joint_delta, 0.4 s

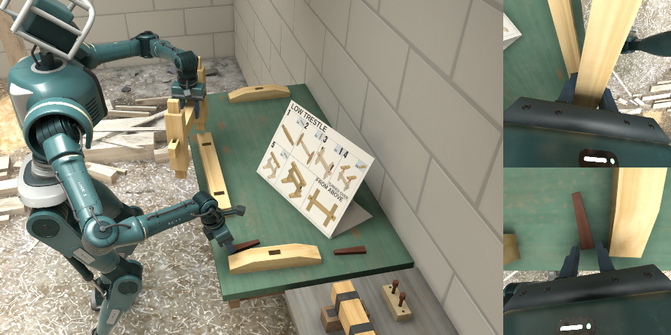R joints 24 57 -36 95 55 -66 -166, 487 -367 30, 33 7 -94, 18 -98 -1, 31. L joints 81 31 -76 104 85 -101 140, 439 102 228, 0 1 -100, -94 35 0, 36. Torso joints 404. Base. Camera 317 -1494 1220, 17 77 -61, 98 -21 0

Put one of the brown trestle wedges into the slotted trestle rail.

R499477488461488524485500 L501499503496504500498464 B500500500
